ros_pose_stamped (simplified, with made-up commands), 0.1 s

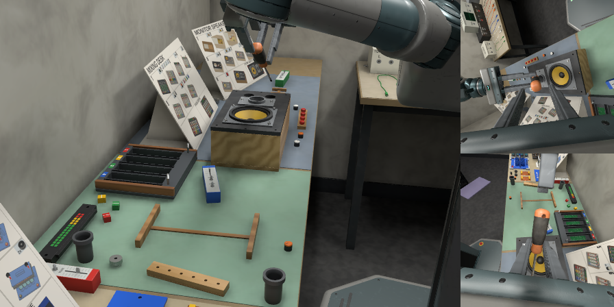R 505 -19 1083, 3 64 -77, 100 -5 0, 27. L 505 82 1164, 0 -71 -70, 0 70 -71, 56. Base. Camera 97 1354 1451, 31 -85 -42, -94 -35 1
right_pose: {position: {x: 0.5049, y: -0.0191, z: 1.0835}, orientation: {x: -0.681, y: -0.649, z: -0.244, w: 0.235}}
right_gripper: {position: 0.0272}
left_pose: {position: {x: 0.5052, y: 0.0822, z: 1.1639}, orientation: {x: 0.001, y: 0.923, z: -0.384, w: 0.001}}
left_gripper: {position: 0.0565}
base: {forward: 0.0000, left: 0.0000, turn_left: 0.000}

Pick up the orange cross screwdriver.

right_pose: {position: {x: 0.5046, y: -0.0077, z: 1.0874}, orientation: {x: -0.665, y: -0.661, z: -0.247, w: 0.246}}
right_gripper: {position: 0.0000}
left_pose: {position: {x: 0.5050, y: 0.0818, z: 1.1641}, orientation: {x: 0.002, y: 0.923, z: -0.384, w: 0.001}}
base: {forward: -0.0001, left: 0.0001, turn_left: 0.000}
